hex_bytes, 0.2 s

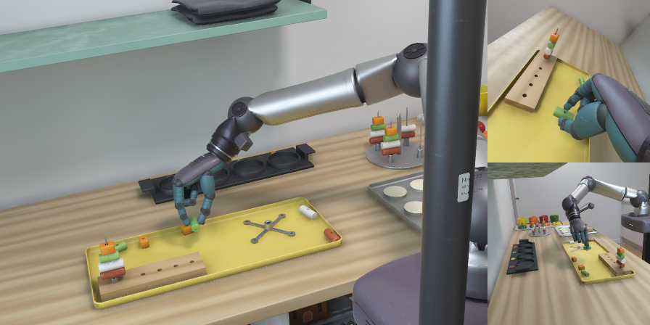R -158 606 1083, -9 97 -23, -97 -14 -21, 6, tips 15 32 124, 15 60 126, 7 44 69, -10 41 61, -21 40 55. Base. Camera 1498, -4 41 91, 100 9 0

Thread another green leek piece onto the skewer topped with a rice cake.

7116006E57B67C9962FFF800800800800800800800800800800800800800800800800800800
